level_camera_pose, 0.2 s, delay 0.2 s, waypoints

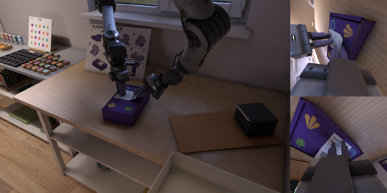R -130 541 861, 0 100 0, -55 0 84, 20. L -51 534 833, -77 58 27, 54 82 -19, 10. Base. Camera 619, -2 55 83, 100 3 0
R467635465500600500445500584020 L487633458423558527554582481010 B500500500

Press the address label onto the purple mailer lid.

R467636465500600500445500584020 L491632457423558527554582480000
